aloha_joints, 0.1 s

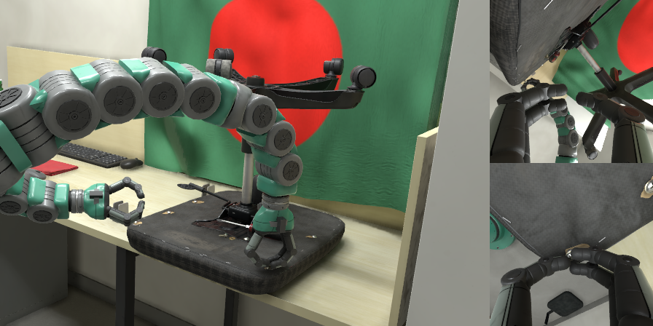R joints 18 19 11 12 -12 24 12, 649 -591 71, 0 0 -100, 71 -70 0, 0, tips 0 -10 127, 12 7 129, -12 5 129. L joints -9 17 -30 29 6 -30 -101, 680 -235 152, 58 -82 1, 58 42 70, 11, tips 0 15 130, 12 -13 131, -12 -14 131. Camera -406 -931 591, 90 36 -25, 38 -92 7
[-0.159, 0.291, -0.517, 0.512, 0.099, -0.529, -1.756, 0.09, 0.000, 0.015, 0.130, 0.012, -0.013, 0.131, -0.012, -0.014, 0.131, 0.307, 0.340, 0.192, 0.208, -0.204, 0.421, 0.205, 0.00, 0.000, -0.010, 0.127, 0.012, 0.007, 0.129, -0.012, 0.005, 0.129]

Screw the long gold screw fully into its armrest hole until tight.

[-0.159, 0.291, -0.517, 0.512, 0.099, -0.529, -1.756, 0.09, 0.000, 0.015, 0.130, 0.012, -0.014, 0.131, -0.012, -0.014, 0.131, 0.280, 0.338, 0.212, 0.210, -0.232, 0.418, 0.734, 0.00, 0.000, -0.009, 0.127, 0.012, 0.006, 0.129, -0.012, 0.004, 0.129]
